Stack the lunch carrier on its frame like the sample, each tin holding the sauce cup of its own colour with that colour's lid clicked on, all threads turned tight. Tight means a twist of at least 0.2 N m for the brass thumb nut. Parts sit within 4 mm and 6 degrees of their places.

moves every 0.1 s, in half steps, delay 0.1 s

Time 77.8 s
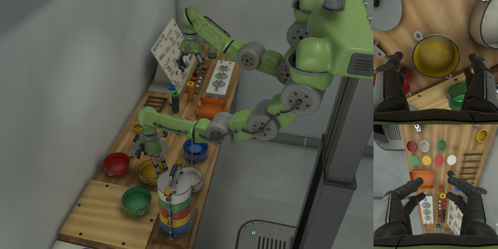C540 R500732628500600500403500524048t518468646i518532647m482532646r482469646e563696591 L458793532500600500564500423126t519573647i518427646m482427646r482573647e526716498

L500540496t500495500
L500524496t500496500i500505500m500505500r500496499
L503512497t500497500i500505500m500505500r500496499
L503504497t500497500i500505500m500505500r500496500
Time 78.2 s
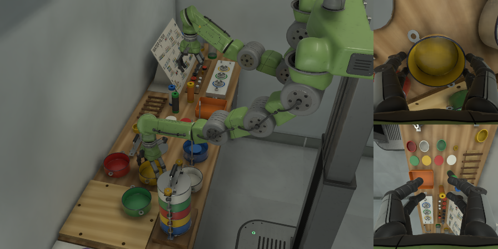C540 R500732628500600500403500524048t518468646i518532647m482532646r482469646e563696591 L457800531500600500565500424115t519566647i518435647m482435647r482566647e524715499

L504500498t500497500i500505500m500505500r500495500
Lt500497500i500505500m500505500r500495500
Lt500497500i500505500m500505500r500495500
Lt500497500i500499500m500499500r500501500
Lt500498501i500505501m500505501r500494501
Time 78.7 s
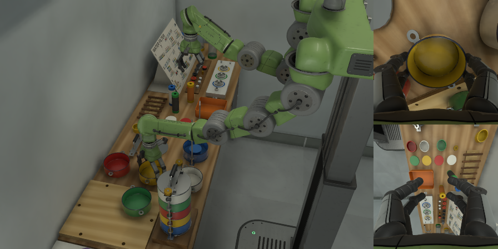C540 R500732628500600500403500524048t518468646i518532647m482532646r482469646e563696591 L457800531500600500565500424108t519563646i518439646m482438646r482563646e524715499

Lt500494502i500512502m500512502r500487503
Lt500491502i500518502m500518502r500482502
Li500516501m500516501r500484502
Lr500484502
hold
L504494498
L505468502
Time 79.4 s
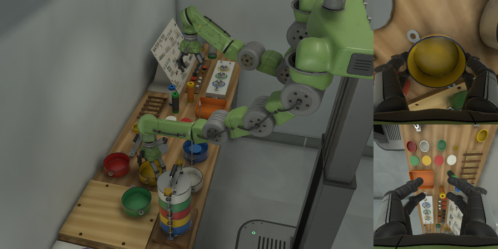C540 R500732628500600500403500524048t518468646i518532647m482532646r482469646e563696591 L457800531500600500565500424105t519562647i518441647m482441647r482562647e524715499

L508436508
L519408525
L531392543
L538388556
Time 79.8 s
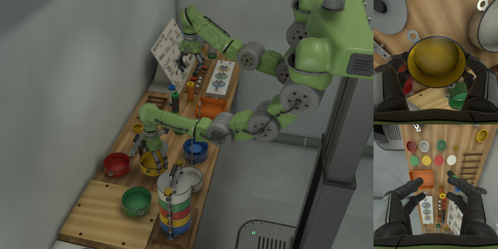C540 R500732628500600500403500524048t518468646i518532647m482532646r482469646e563696591 L461783537499600500565501424105t519562647i518441647m482441647r482562647e529716499

L540390561499502498500
L541394563
L539394564
L541394563
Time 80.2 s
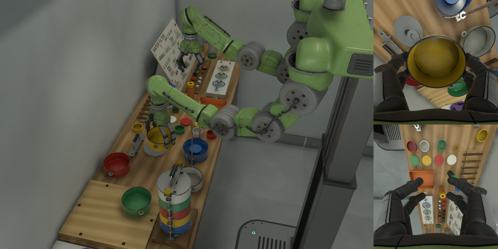C540 R500732628500600500403500524048t518468646i518532647m482532646r482469646e563696591 L469760550500600500564500424105t519562647i518441647m482441647r482562647e532711506

L548394563
L560400557
L576410548
L596430534
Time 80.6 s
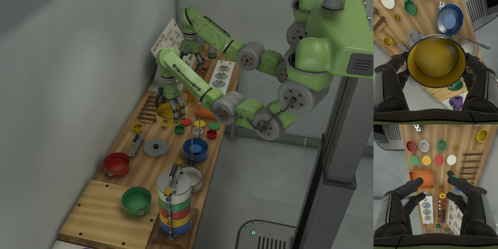C540 R500732628500600500403500524048t518468646i518532647m482532646r482469646e563696591 L482739563500600500565500424105t519562647i518441647m482441647r482562647e536701513

L608450520
L596472506
L571488499
L538496497
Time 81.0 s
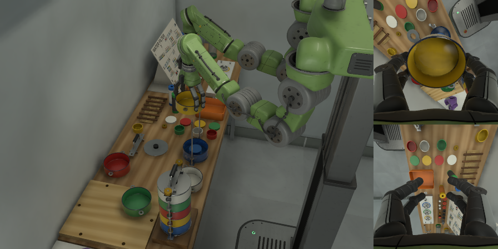C540 R500732628500600500403500524048t518468646i518532647m482532646r482469646e563696591 L501733566499600500564501424105t519562647i518441647m482441647r482562647e548698510

Le512458486
Le506460489
Le506462489
hold
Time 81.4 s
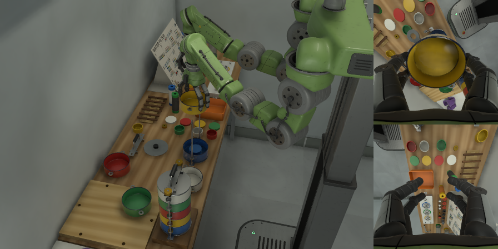C540 R500732628500600500403500524048t518468646i518532647m482532646r482469646e563696591 L502733566500600500564500424105t519562647i518441647m482441647r482562647e548698510

hold
L513516490
L520536485e515528483
L517548489e515528483
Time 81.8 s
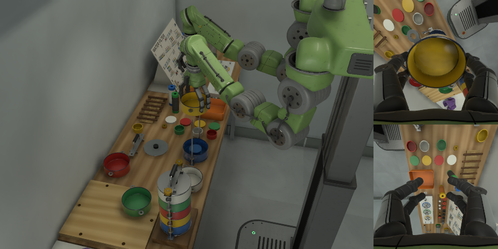C540 R500732628500600500403500524048t518468646i518532647m482532646r482469646e563696591 L504737565500600500564500423105t519562647i518441647m482441647r482562647e550701508

L508544494e511522489
L503538497500502500500e506518493
L501526497
L503522497
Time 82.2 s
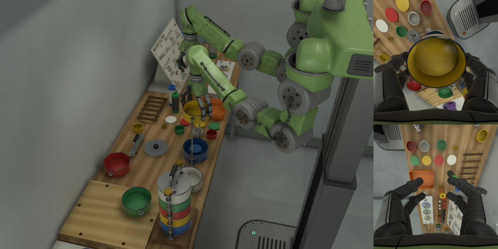C540 R500732628500600500403500524048t518468646i518532647m482532646r482469646e563696591 L505745564500600500564500423105t519562647i518441647m482441647r482562647e552705507

L503518497
L503510497
hold
hold
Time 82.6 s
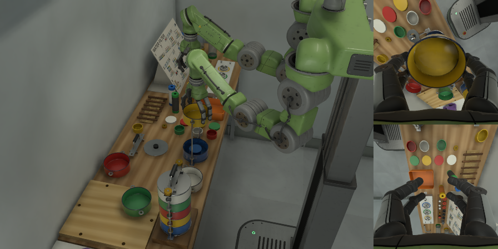C540 R500732628500600500403500524048t518468646i518532647m482532646r482469646e563696591 L505748564500600500564500423105t519562647i518441647m482441647r482562647e552707506

L501506497
L499512498e497502499
L499516498e501502497
L500518496e501508497
